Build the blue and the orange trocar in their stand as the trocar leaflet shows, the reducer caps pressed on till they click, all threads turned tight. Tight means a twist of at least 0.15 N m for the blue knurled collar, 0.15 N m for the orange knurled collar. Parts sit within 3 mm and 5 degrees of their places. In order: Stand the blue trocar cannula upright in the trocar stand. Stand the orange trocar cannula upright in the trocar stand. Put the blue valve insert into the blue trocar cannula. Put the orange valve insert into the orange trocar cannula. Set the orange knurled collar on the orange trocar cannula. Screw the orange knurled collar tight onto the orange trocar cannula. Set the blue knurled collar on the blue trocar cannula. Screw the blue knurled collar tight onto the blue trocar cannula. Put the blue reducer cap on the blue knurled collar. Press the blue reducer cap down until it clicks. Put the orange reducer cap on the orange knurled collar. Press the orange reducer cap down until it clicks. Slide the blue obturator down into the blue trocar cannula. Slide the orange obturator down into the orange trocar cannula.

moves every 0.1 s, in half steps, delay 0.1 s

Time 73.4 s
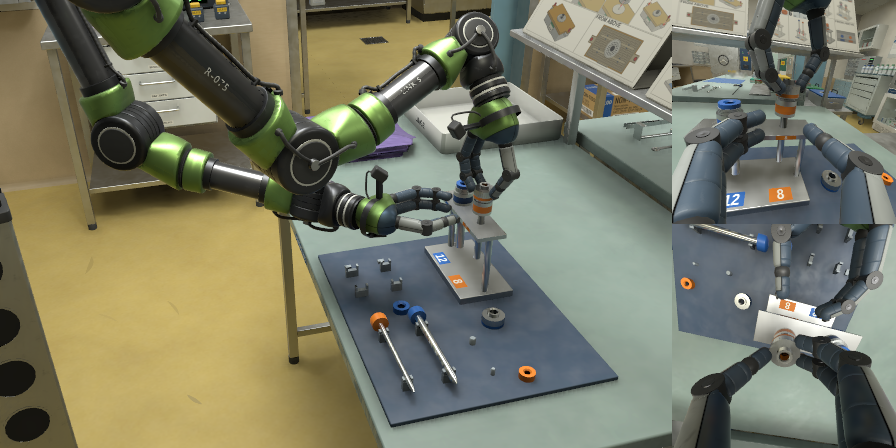C530 R556630506497600499445499583024t500478644i512520647m488519646e479598474 L540641505600500507507500400041t500530646i512472646m488472646e402614532

hold
L515498501
L531498501
L548498503
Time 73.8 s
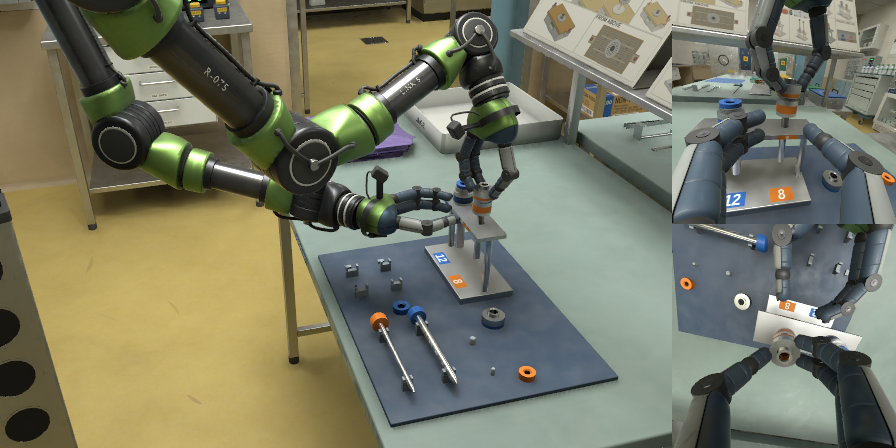C530 R556630506497600499445499583024t500478644i512520647m488519646e479598474 L541641506600500507507500400041t500530646i512472646m488472646e402614532

R498498500 L552500502
L550498502502502500500
L542498502t500496500i500504500m500504500
L530498503t500495500i500505500m500505500
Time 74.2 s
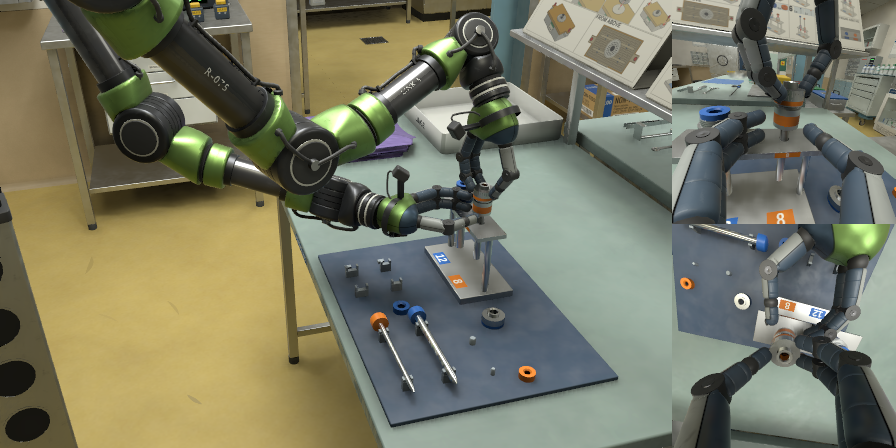C530 R556630506497600499445499583024t500478644i512520647m488519646e479598474 L550641506600500506506500400041t500530646i512472646m488472646e412610531

R496496501 L517498502500500500500t500495500
L506498501t500495500i500505500m500505500
Lt500499500i500505500m500505500
Li500505500m500505500
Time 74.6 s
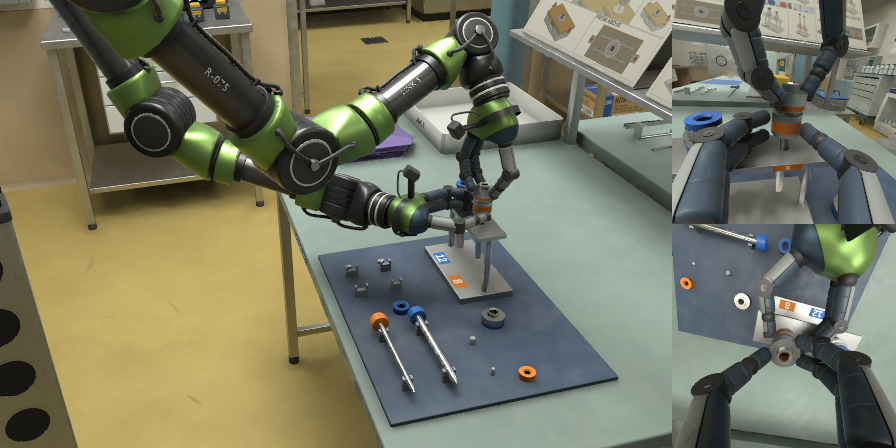C530 R556630506497600499445499583024t500478644i512520647m488519646e479598474 L554641506600500506506500400029t500525646i512478647m488479646e417608531

Rt500515495i500486495m500488496 Lt500501500i500500501m500505500
Rt500505499i500495499m500496499 Li500499500m500505500
Rt500499500i500501500m500501500 Lm500505500
Rt500498500i500502500m500502500 Lm500505500
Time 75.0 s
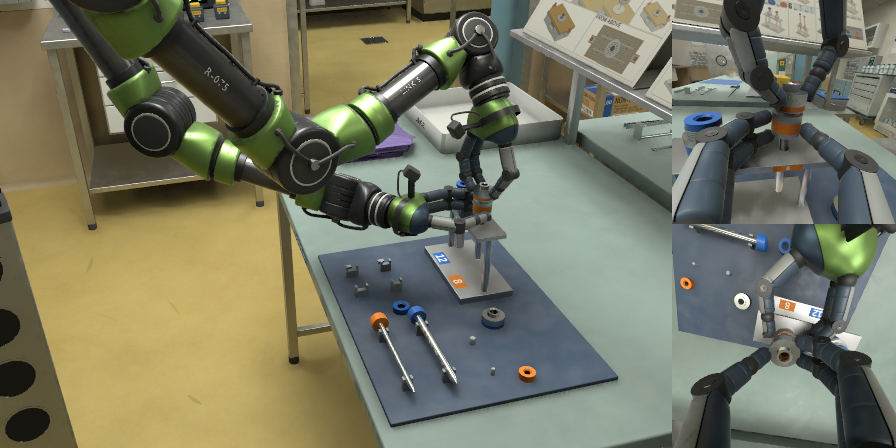C530 R556630506497600499445499583026t500477645i512520647m488520646e479598474 L554641506600500506506500400028t500526646i512478647m488483646e417608531

Rt500498500i500503500m500503500 Lm500505500
Lm500505500
Lm500505500
Lm500505500
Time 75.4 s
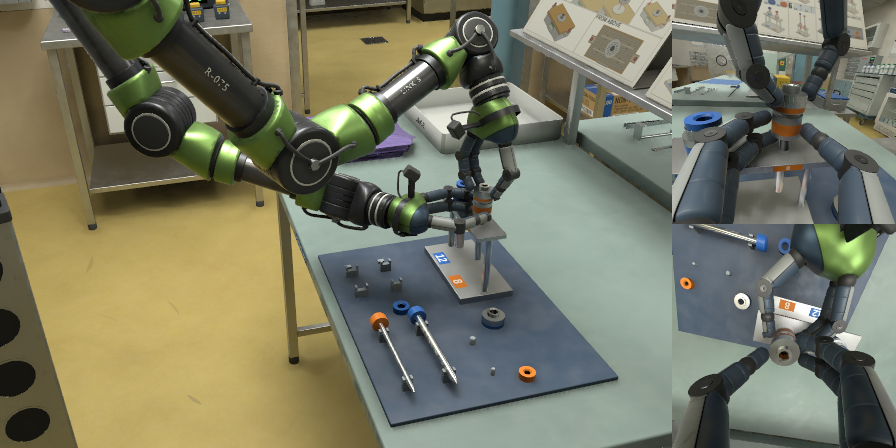C530 R556630506497600499445499583031t500475645i512523647m488523646e479598474 L554641506600500506506500400026t500526646i512478647m488488647e417608531

Lm500506500
R498500499501496496500 Lt500494498i500504499m500504498
R498502499501486494500 Lt500485495i500510497m500509495
R498502499503450495500m500501500 Lt500479492i500515495m500514492
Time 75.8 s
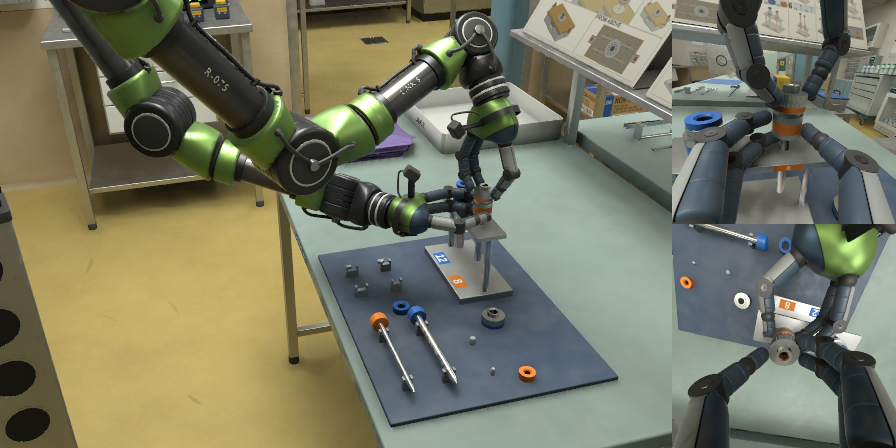C530 R556630506498600500444499583031t500475645i512523647m488523646e479598474 L554641506600500506506500400023t500525645i512479646m488490647e417608531

R498500500501410498500i500502500 Lt500484494i500511496m500513494
R498498500501380498500m500501500 Lt500485495
R497498503501370498500m500501500
R497496503501368498500t500499500m500501500
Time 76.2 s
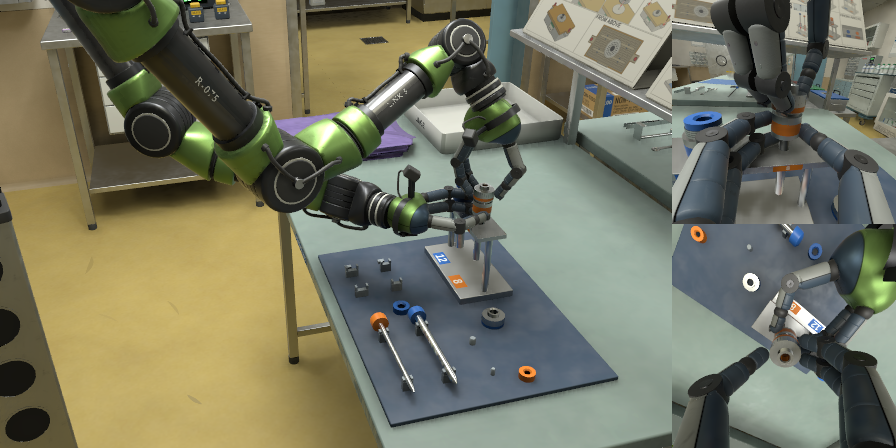C530 R556630506499600500411499545033t500475645i512525647m488524646e473603470 L554641506600500506506500400021t500523644i512480646m488490647e417608531

R498496500500374498500t500503500i500496499m500498500
R500498500500414498500
R500498498500466498500t500502501i500497500
R498498500502536500500t500502499i500497499m500497499
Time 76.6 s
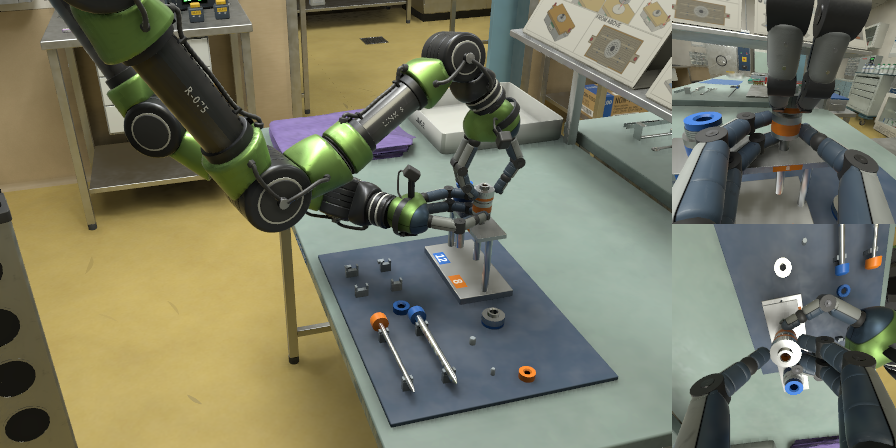C530 R556630506500600500402500482029t500477645i512523646m488523646e469607464 L554641506600500506506500400021t500523644i512480646m488490647e417608531

R496498499500590500500t500507498i500494499m500494499
R496498499500626500500t500509497i500493498m500493498
R496498501500640498500t500507498m500494499
R496498501500642498500
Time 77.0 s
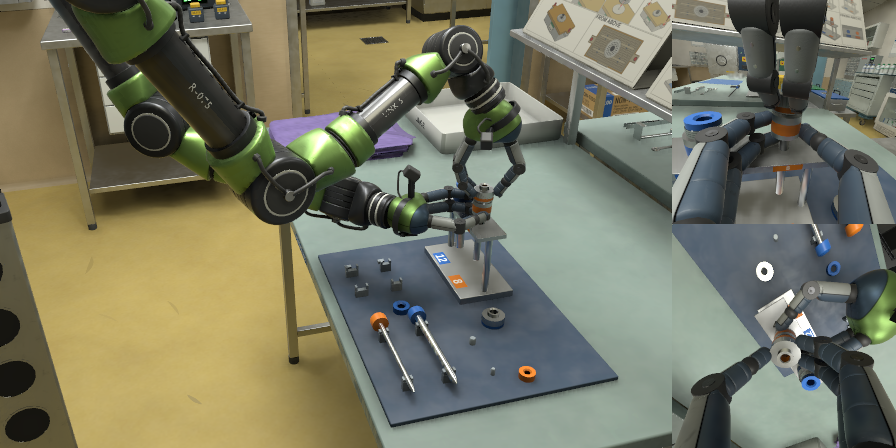C530 R556630506499600501405499530026t500478644i512521646m488522646e471606467 L554641506600500506506500400021t500523644i512480646m488490647e417608531

R498498500498634499500t500504499i500496499m500496499
R498498499498592500500t500502500i500499500m500499500
R498496499498538500500t500499500i500501500m500501500
R496498499498466500500t500498500i500502500m500502500
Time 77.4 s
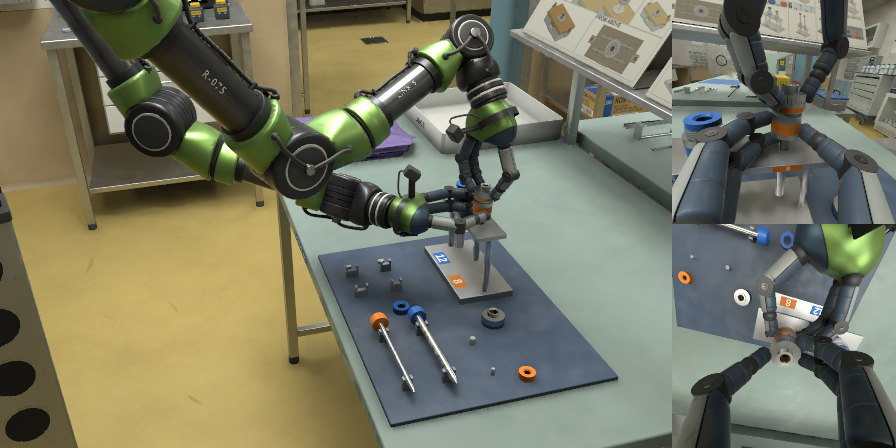C530 R556630506500600501446500584027t500477645i512521646m488522647e477600473 L554641506600500506506500400021t500523644i512480646m488490647e418608531

R496498501500410500500i500502500m500502500
R496498501500374500500
R496498501500362500500
R498498500500360498500
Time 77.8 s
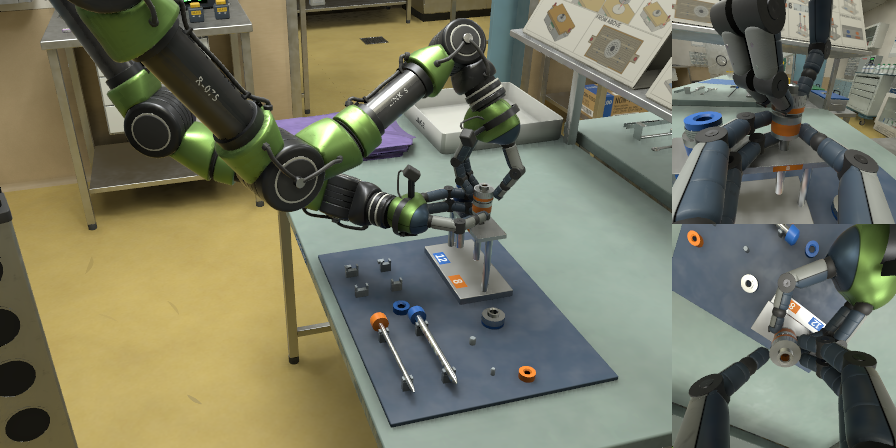C530 R556630506499600500413499548031t500476645i512523646m488524647e474603470 L554641506600500506506500400021t500523644i512480646m488490647e417608531

R498498500501368498500t500502501i500498500m500497500
R500498500501408498500t500504499i500496499m500496499
R498496500501464498500t500509497i500492498m500492498
R498498500500534500500t500511496i500491497m500491497
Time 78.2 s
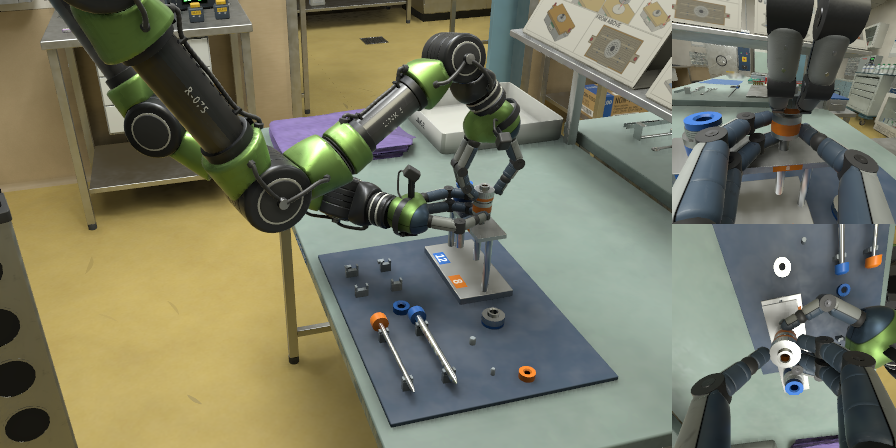C530 R556630506499600500402500482028t500477645i512522646m488522646e469607464 L554641506600500506506500400021t500523644i512480646m488490647e417608531

R496498501500590500500t500508498i500492498m500493498
R496498501500626500500 Lt500486496i500512496
R496496501500640498500t500506499i500494499
R498496499498642499500m500495499
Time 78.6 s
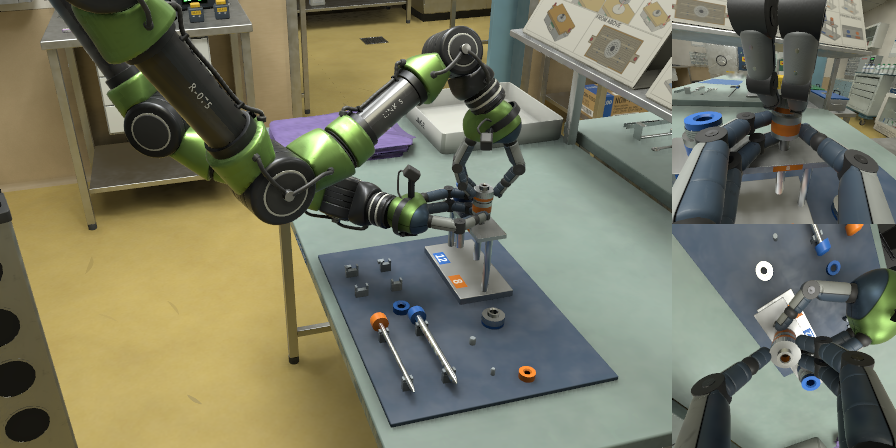C530 R556630506499600501405499530026t500478645i512521646m488521646e471606467 L554641506600500506506500400021t500523645i512480646m488490647e417608531

R498496499498634499500t500505499i500496499m500496499
R498496499498594499500t500502500i500499500m500499500
R496496501498540500500t500499500i500501500m500501500
R496498501498466500500t500498500i500502500m500502500
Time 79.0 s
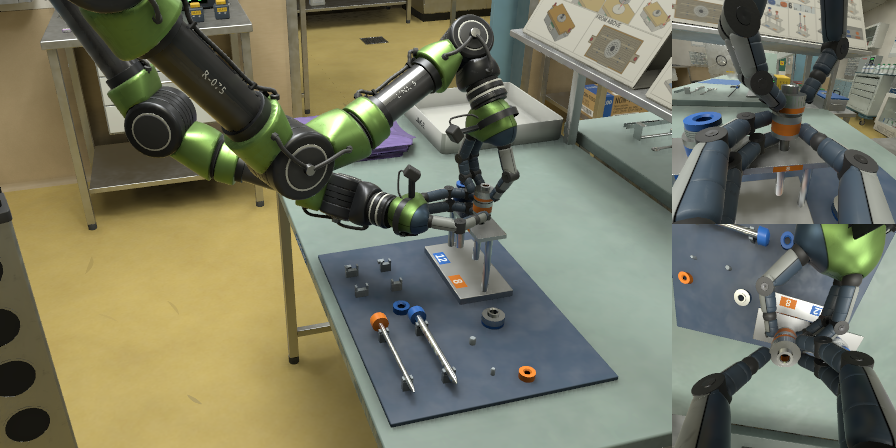C530 R556630506501600501446500584027t500477645i512521646m488522646e477600473 L554641506600500506506500400021t500523645i512480646m488490647e417608531

R496498501500410500500
R496498499500374500500
R498498499500362500500i500501500m500501500
R498498500500358498500
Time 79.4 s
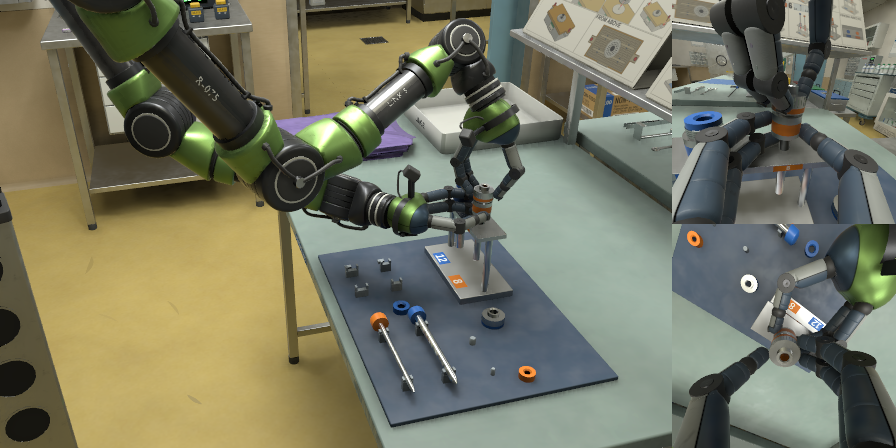C530 R556630506499600500413499549031t500475645i512523646m488523646e474603471 L554641506600500506506500400021t500523645i512480646m488491647e417608531

R500498502501366498500t500502500i500498500m500498500
R499498502501408498500t500504499i500497499m500497499
R498496500501464498500t500509497i500493498m500493498
R496498499500536500500t500511496i500491497m500491497
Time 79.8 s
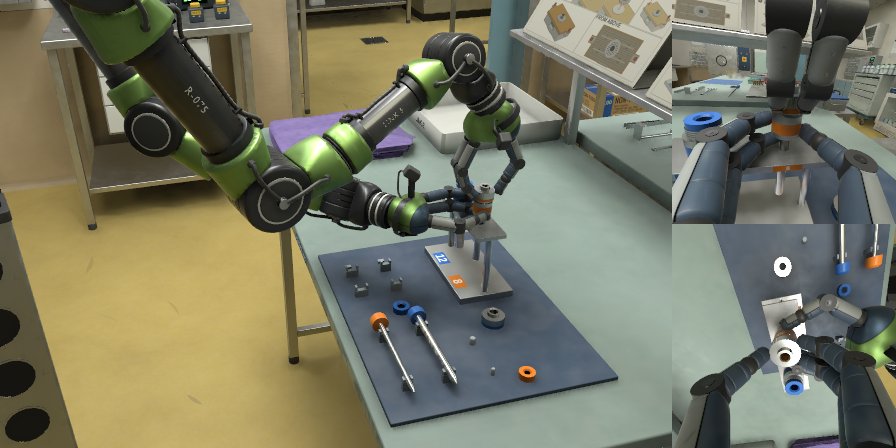C530 R556630506500600500402500482028t500477645i512522646m488522646e469607464 L554641506600500506506500400021t500523645i512480646m488491647e417608531

R496498499500590500500t500509497i500492498m500493498
R498498499500626500500t500508498
R498498500500638498500t500507498
R498496500498642499500
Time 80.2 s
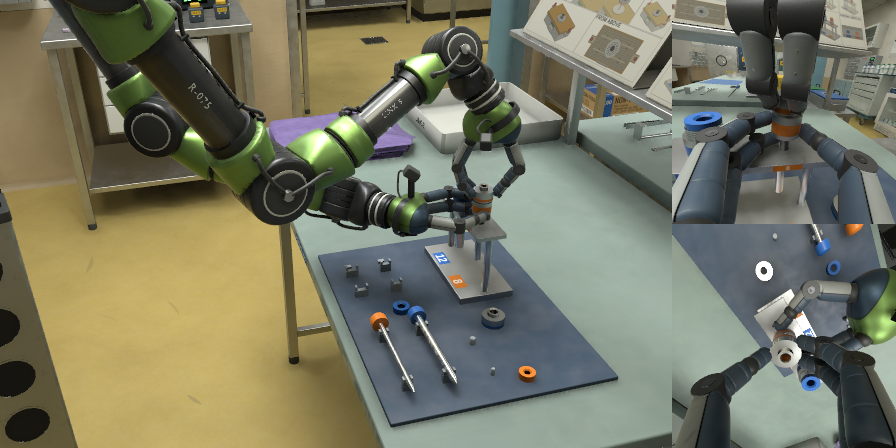C530 R556631506499600501405499531026t500478644i512521646m488521646e470606467 L554641506600500506506500400021t500524645i512480646m488491647e417608531

R498496499498634499500t500505499i500495499m500495499
R498496499498594499500t500502500i500498500m500498500
R498496500498538500500t500499500i500501500m500501500
R496498501500464500500t500499500i500502500m500502500
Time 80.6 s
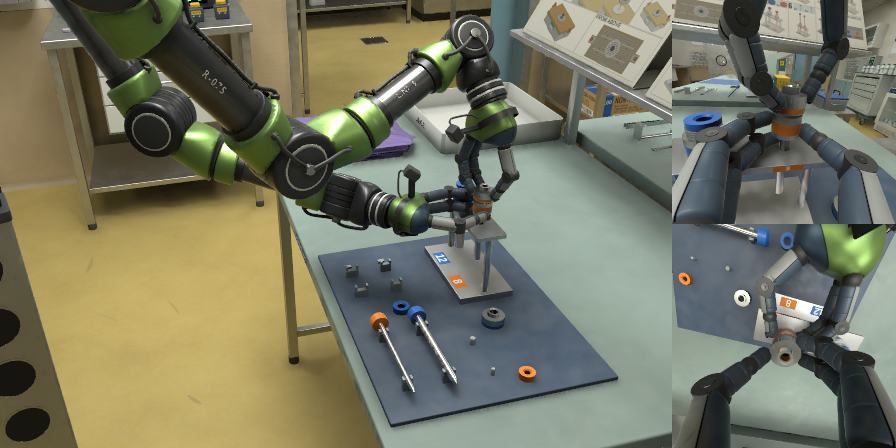C530 R556630506500600500446500584027t500478645i512522646m488522646e477600473 L554641506600500506506500400021t500524645i512480646m488491647e417608531

R496498501500408500500
R496498501500374500500
R498498500500362500500
R499498502502360500500 Lt500486496m500514494
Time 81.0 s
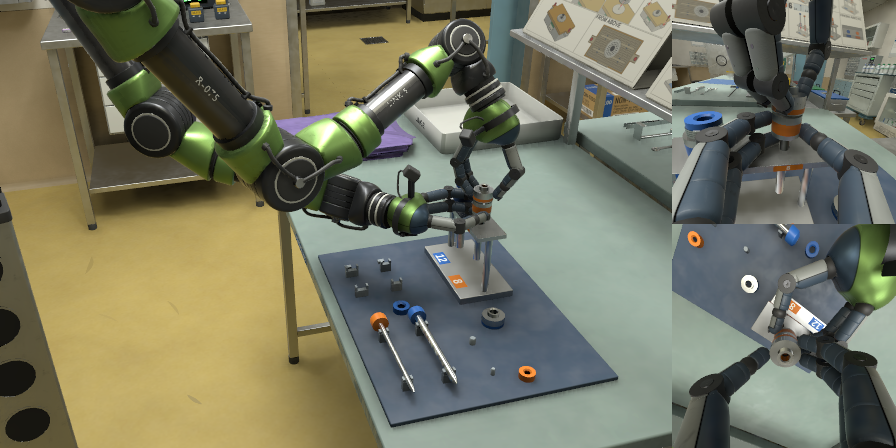C530 R556630506499600500408499540030t500476645i512523646m488524646e472604469 L554641506600500506506500400021t500523645i512480646m488491647e417608531

R498498500501366498500
R500496500501404496500
hold
hold
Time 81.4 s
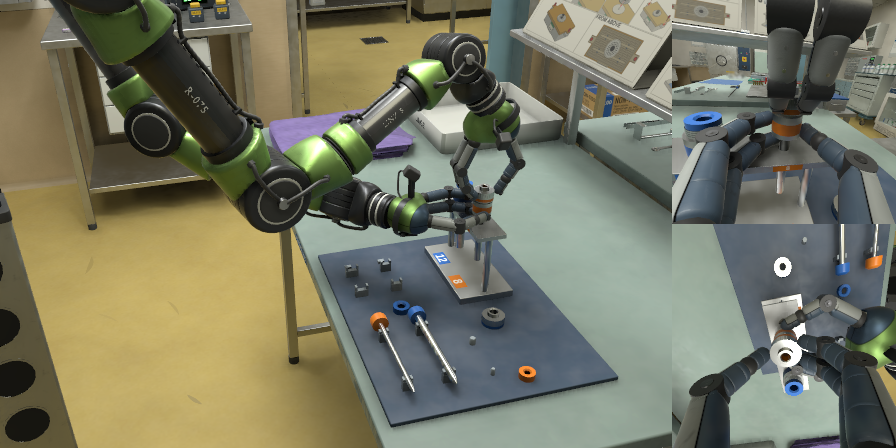C530 R556630506500600500402500481030t500476645i512524646m488524646e469607464 L554641506600500506506500400021t500524645i512481646m488491646e417608531

R496498501500496500500
hold
hold
hold
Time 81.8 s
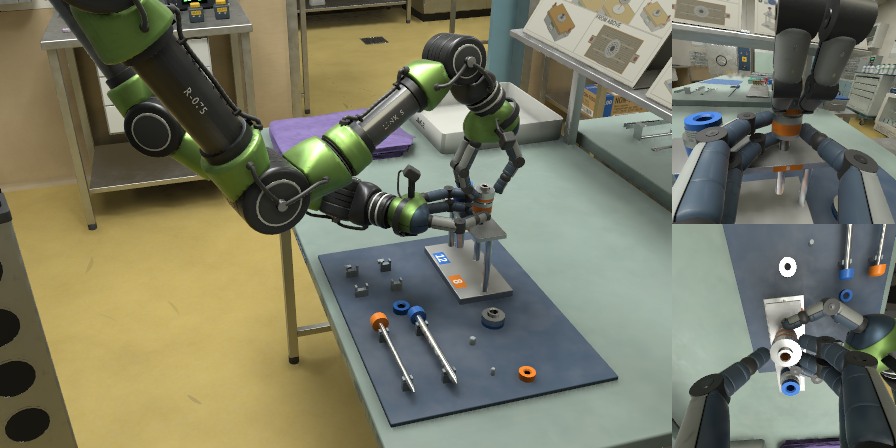C530 R556630506500600500403500477030t500476645i512524646m488524646e469607463 L554641506600500506506500400021t500524645i512481646m488491646e417608531

hold
hold
R496498499 L496496501
hold
hold
R496498501
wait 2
R496500501500506500500i500499500m500499500
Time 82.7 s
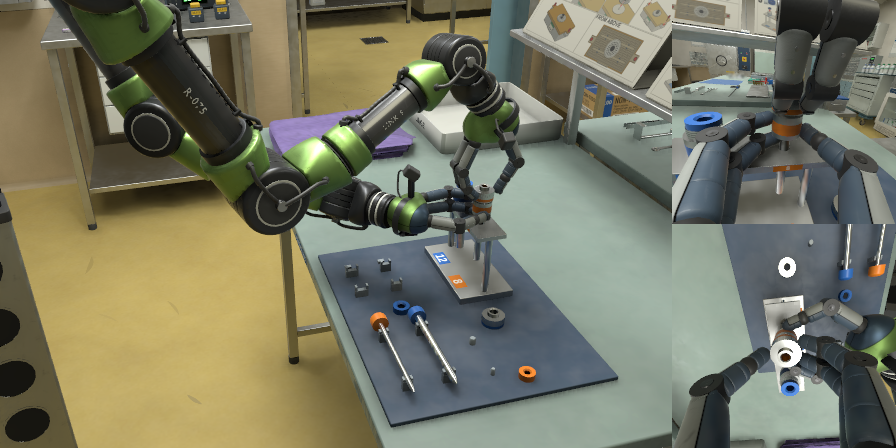C530 R556630506500600500403500477030t500476645i512524646m488524646e469607463 L554641506600500506506501400021t500524645i512481646m488491646e417608531

R496500501500516500500t500506499i500494499m500495499
R496500501500554500500t500512497i500490498m500491498
R496500501500594500500t500513496i500490497m500490497
R498500500500626500500
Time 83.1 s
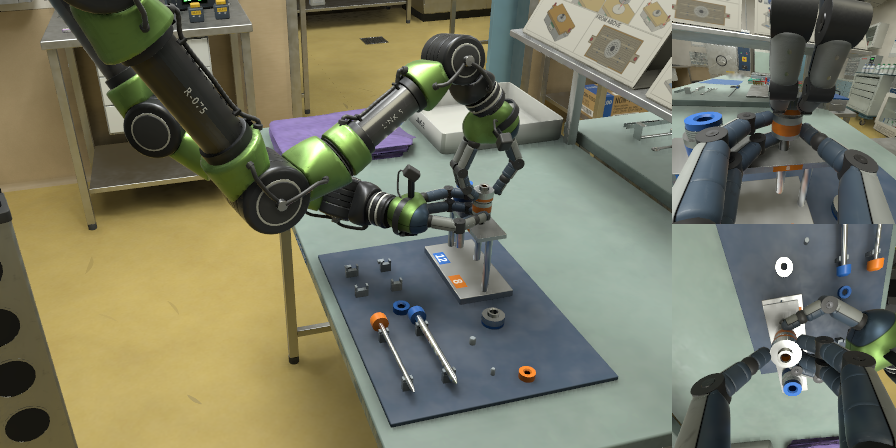C530 R556631506500600500401500487027t500478644i512522646m488522646e469607464 L554641506600500506506500400021t500524645i512481646m488491646e417608531

R498498500500638500500t500509497i500492498m500492498
R498498500500642500500t500508498i500493499m500493499
R496498499498634499500t500505499i500495499m500495499
R496498499498594499500t500502500i500498500m500498500
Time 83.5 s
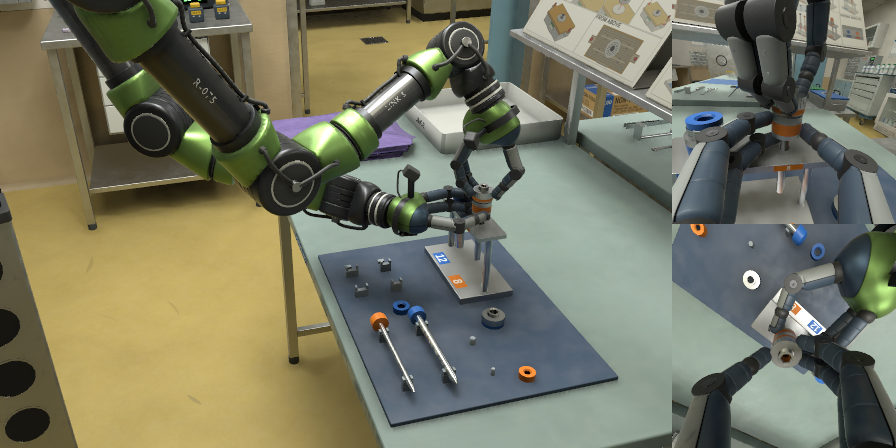C530 R556631506499600501419499558026t500479644i512521646m488522646e474603470 L554641506600500506506500400021t500524645i512481646m488491646e417608531

R496498499498538499500t500500499i500501500m500501500
R496498501498466500500t500499500i500502500m500502500
R496498501500410500500
R496498501500374500500
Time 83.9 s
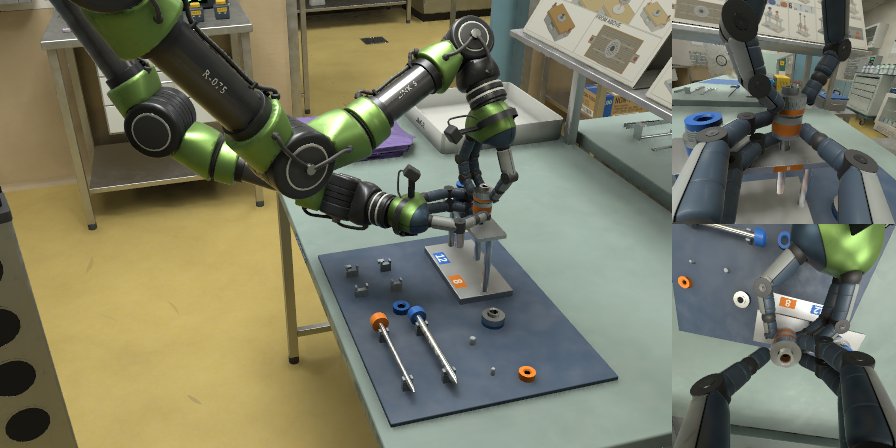C530 R556631506500600500443500582029t500477645i512523647m488523646e477600473 L554641506600500506506500400021t500524645i512481646m488491646e417608531

R498498500500362500500
R499498502500358500500t500500499
R500498502500366498500t500499500i500498500m500498500
R500498500501408498500t500503499i500497499
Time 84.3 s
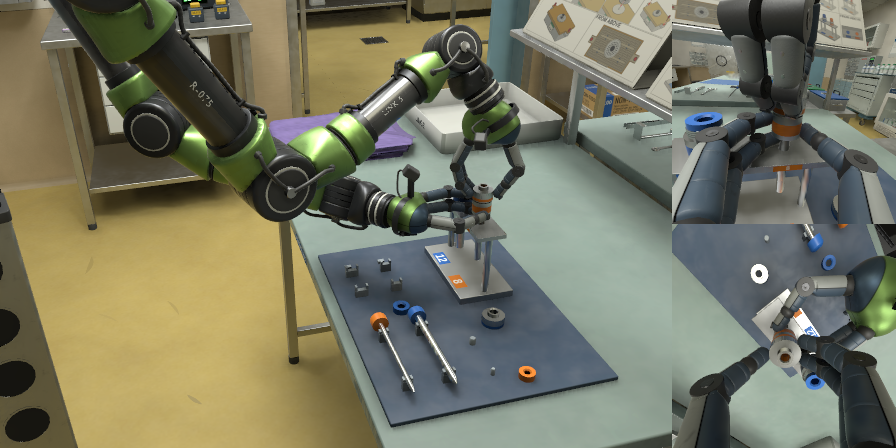C530 R556631506499600500402499520030t500476645i512523647m488524646e471606467 L554641506600500506506500400021t500524645i512481646m488491646e417608531

R498496499501464498500t500509498i500493498m500494498
R496496499502536500500t500514496i500489497m500491497
R496498499500592500500t500509498i500492498m500493498
R496498501500626500500i500492498
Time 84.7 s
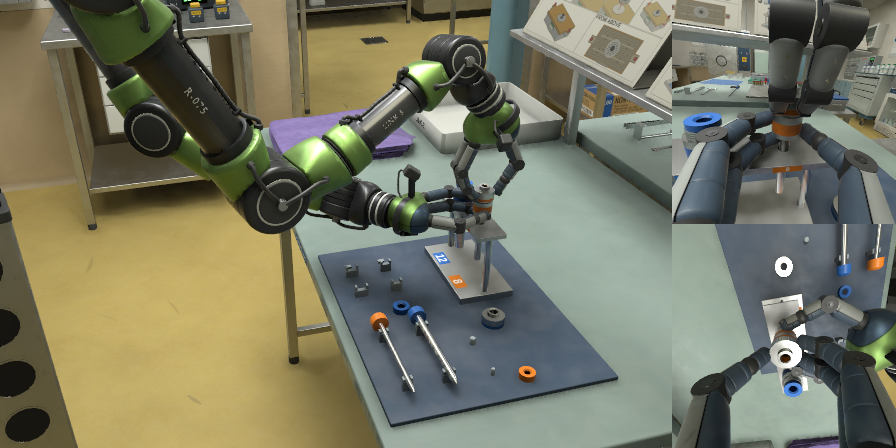C530 R556631506499600500401499487026t500479644i512522646m488521646e469607464 L554641506600500506506501400021t500524645i512481646m488491646e417608531

R498496500498638499500
R498496500498642499500t500507498i500493498m500495499
R498496499498634499500t500505499i500495499m500497500
R496496499498592499500t500502500i500498500m500499500
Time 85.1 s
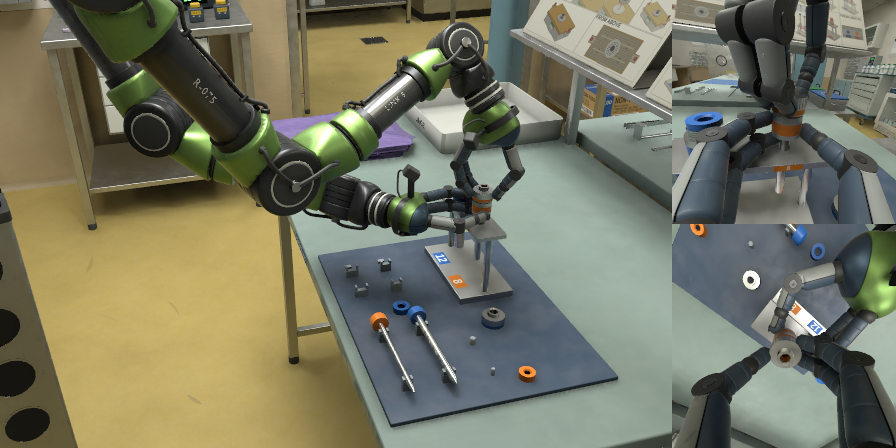C530 R556631506500600501426499567026t500478645i512521646m488521646e475601472 L554641506600500506506500400021t500524645i512481646m488491646e417608531

R496496499500538500500t500499500i500501500m500501500
R496498501500464500500t500498500i500502500m500502500
R498498500500410500500m500502499
R498498500500374500500
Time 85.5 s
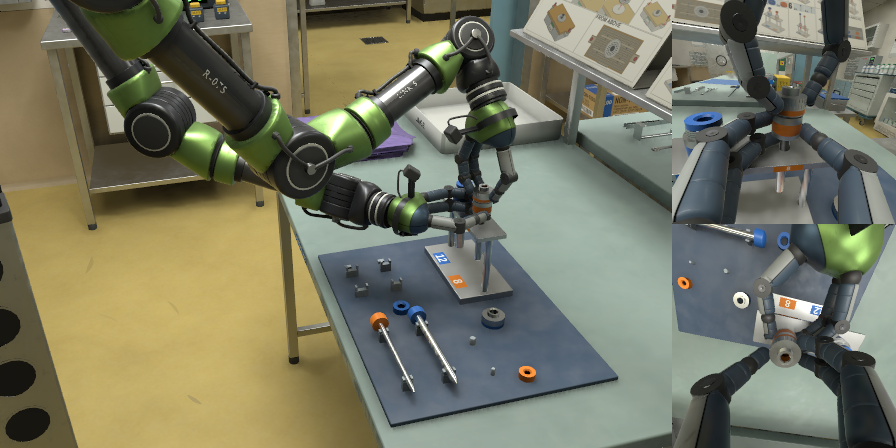C530 R556631506500600501443500582029t500476645i512523647m488522646e477600473 L554641506600500506506500400021t500524645i512481646m488491646e417608531

R498498500500362500500
R499498502500358500500
R499498502501366498500t500502500i500498500m500498501
R498496500501408498500t500503499i500497499m500499500
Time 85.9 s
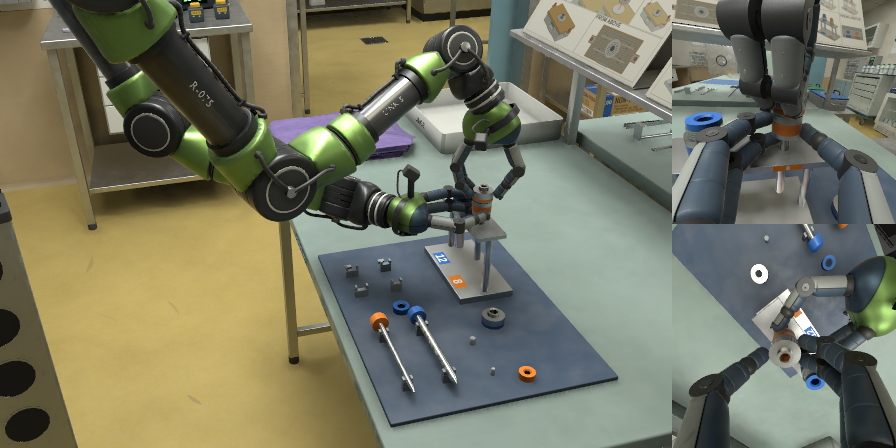C530 R556631506498600500402499520031t500476645i512524647m488524645e471606467 L554641506600500506506500400021t500524645i512481646m488491646e417608531

R498496499501464498500t500509497i500492498m500494499
R498498499500536498500t500514495i500488496m500491497
R496498499500592500500t500509497i500491497m500494498
R496498501500626500500t500508498i500491498m500494499
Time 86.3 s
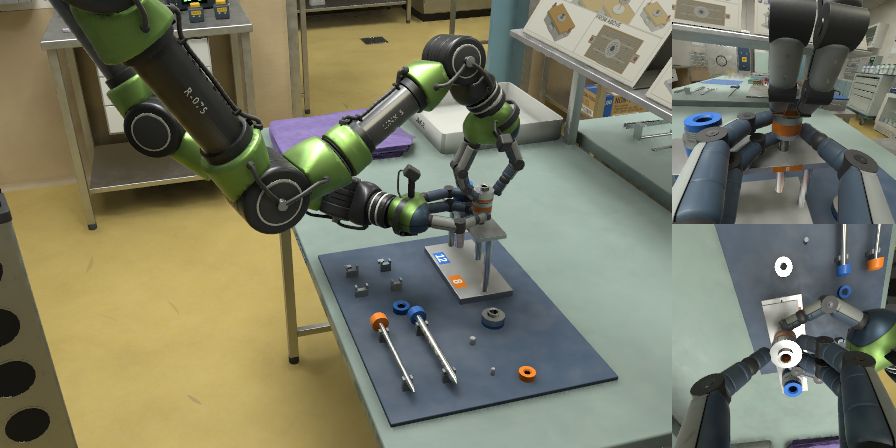C530 R556631506499600500401499487026t500479644i512522646m488521646e469607464 L554641506600500506506501400021t500524645i512481646m488491646e417608531

R496496501500638498500i500492498
R498498500498642499500t500509498i500491498
R498496499498634499500t500507498i500493498m500496498
R498496499498592499500t500502499i500498499m500499499
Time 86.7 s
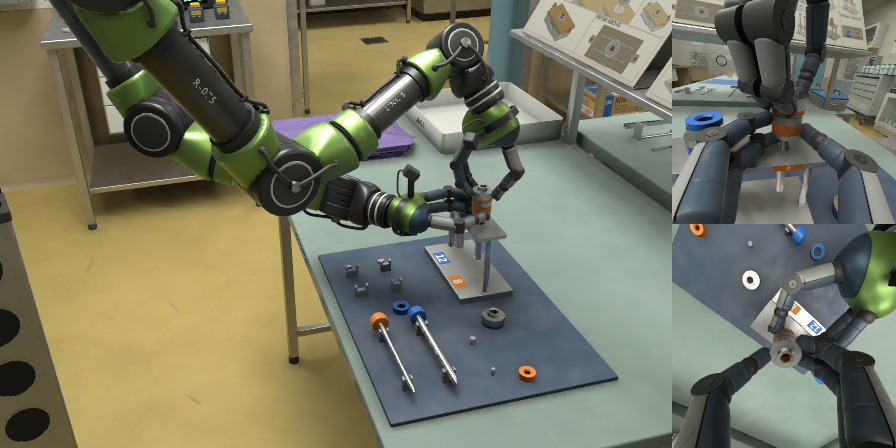C530 R556631506500600501426499567026t500478644i512522646m488521646e475601472 L554641506600500506506500400021t500524645i512481646m488491646e417608531

R498496500500538498500t500499500i500501500m500501500
R496498501500464500500t500498500i500502500m500502500
R496498501500410500500
R496498501500374500500
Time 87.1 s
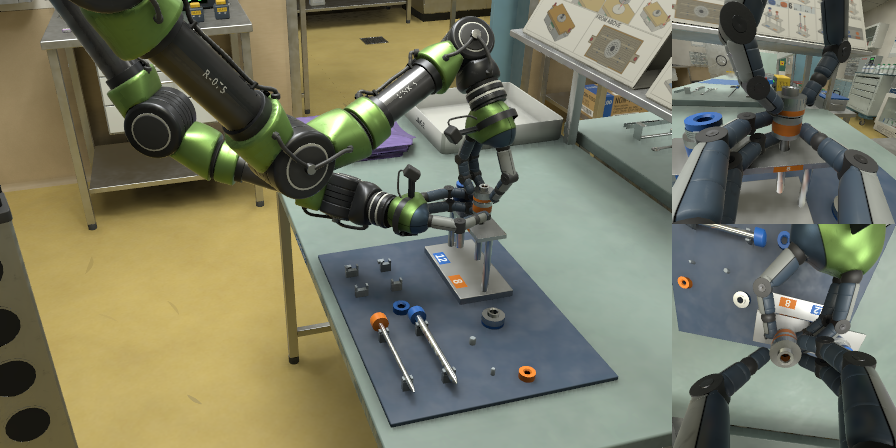C530 R556631506500600501443500582029t500476644i512523646m488522646e477600473 L554641506600500506506500400021t500524645i512481646m488491646e417608531

R498498500500362500500
R499498502500358500500t500501499
R500498500500366498500t500502501i500498500m500498501
R500496500501408498500t500502500i500497499m500498500
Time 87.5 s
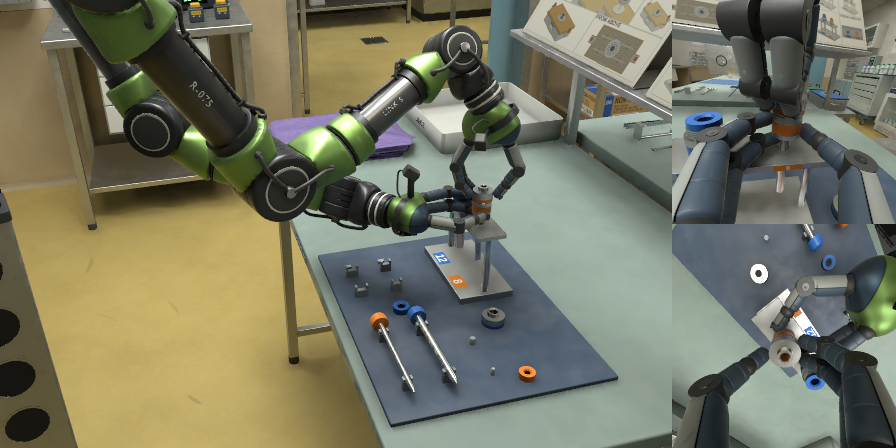C530 R556631506499600500402499520031t500476644i512524646m488523646e471606467 L554641506600500506506500400021t500524645i512481646m488491646e417608531

R500496498501464498500t500509498i500492498m500493499
R496496501501536498500t500515494i500487496m500489496
R496498499500592500500t500512495i500490497m500491497
R496498501500626500500t500511497i500490498
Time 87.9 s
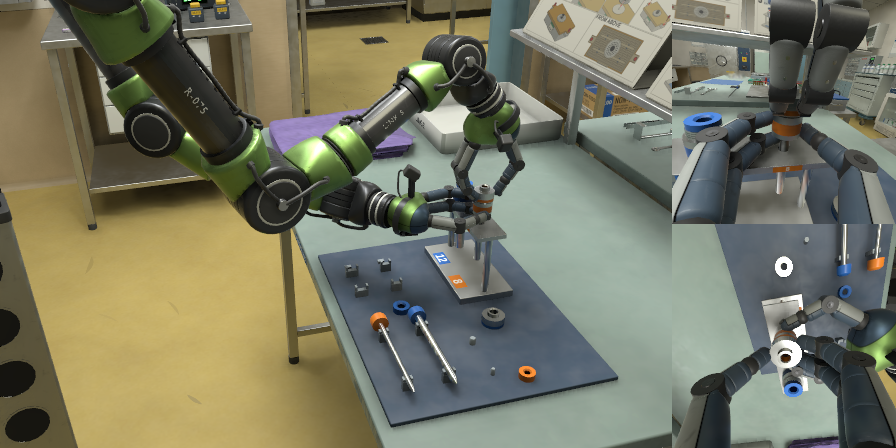C530 R556631506499600500400499494025t500479644i512522646m488521646e469607465 L554641506600500506506501400021t500524645i512481646m488491646e417608531

R498498500500638500500t500509498m500492498
R498498500498642499500t500508498i500491498m500493498
R498496499498634499500t500507498i500494498m500495499
R496496499498594499500t500503499i500498499m500498499
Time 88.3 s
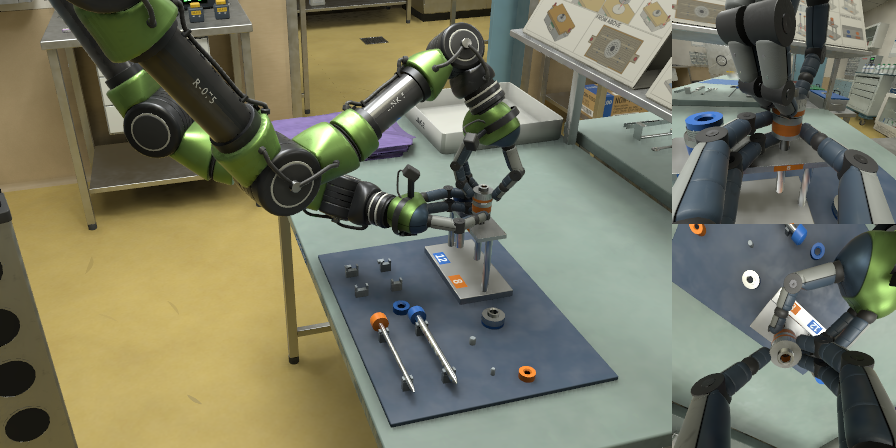C530 R556631506500600501425499566026t500478644i512521646m488521646e475601472 L554641506600500506506500400021t500524645i512481646m488491646e417608531

R496496499498538499500t500500499i500501500m500501500
R496498501498466500500t500498500i500502500m500502500
R496498501500410500500t500499500
R496498501500374500500
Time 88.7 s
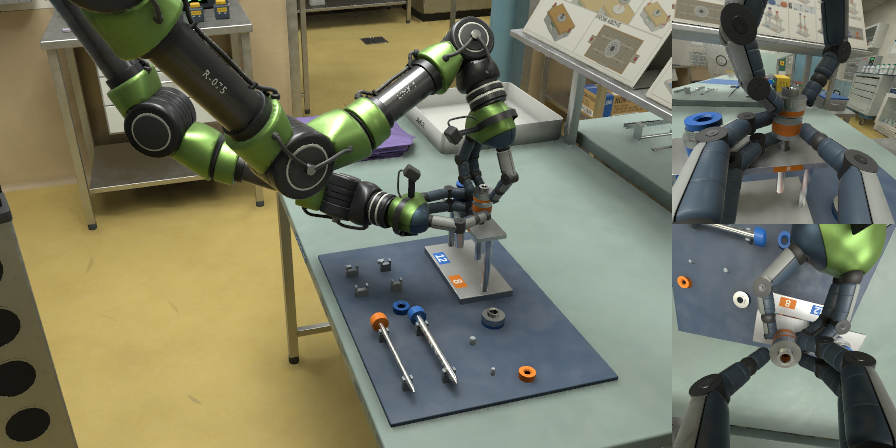C530 R556631506500600500443500582029t500476644i512523646m488522646e477600473 L554641506600500506506500400021t500524645i512481646m488491646e417608531

R498498500500362500500
R498496500500358498500
R500498500500366498500
R498498500501404498500
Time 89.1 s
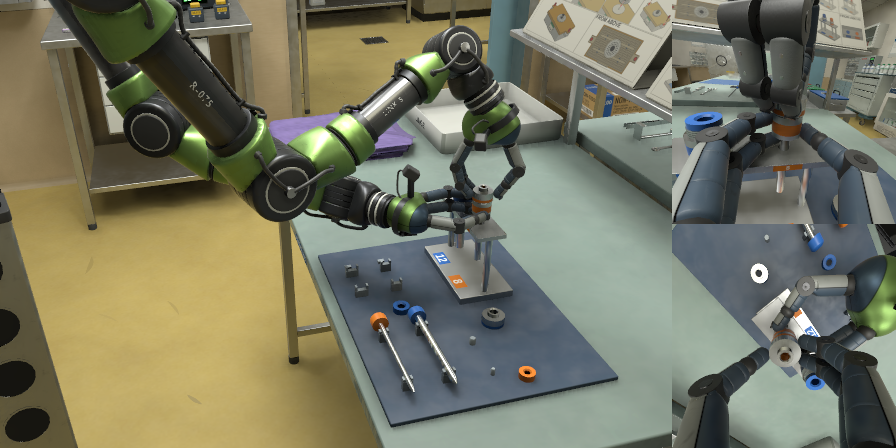C530 R556631506499600500402499520031t500476644i512524646m488523646e470606467 L554641506600500506506500400021t500524645i512481646m488491646e417608531

hold
hold
hold
hold
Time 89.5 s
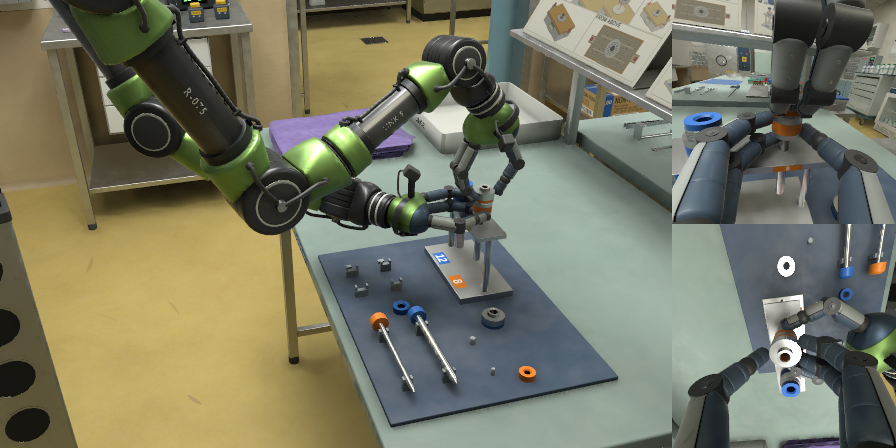C530 R556631506500600500402500478031t500476644i512524646m488523646e469608463 L554641506600500506506500400021t500524645i512481646m488491646e417608531

R498498499500504500500t500502501i500498500m500498500
R500496498498514500500t500503499i500496499m500497499
R500498498498552500500t500510497i500491498m500492498
R498498499498594500500t500513495i500489497m500489497
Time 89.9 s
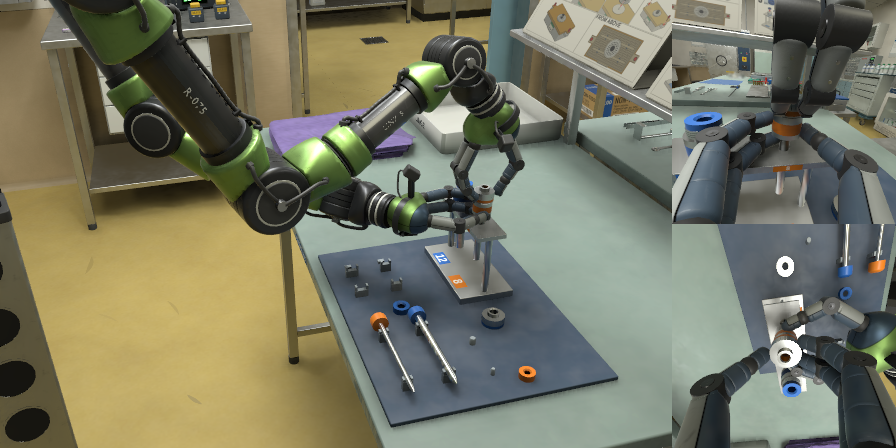C530 R556631506499600500401499487027t500478644i512522646m488522646e469607464 L554641506600500506506501400021t500524645i512481646m488491646e417608531

R498498499500626500500t500511496m500490497
R496496501500638498500t500510497
R498496500500640498500t500509498i500492498m500492498
R498496500498634499500t500506499i500494499m500494499
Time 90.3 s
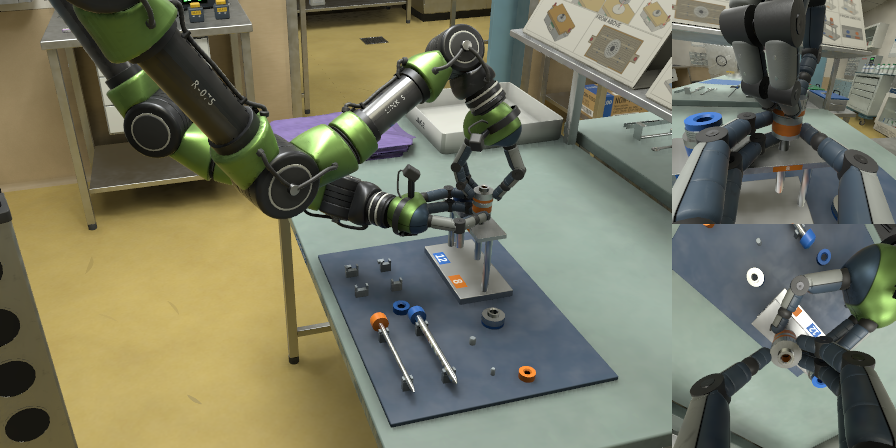C530 R556631506499600501413499550026t500479644i512521646m488521646e472604468 L554641506600500506506501400021t500524645i512481646m488491646e417608531

R498496499498592499500t500502500i500498500m500498500
R498496500498538499500t500500499i500501500m500501500
R498498500500464500500t500499499m500501499
R498498500500408500500i500501499
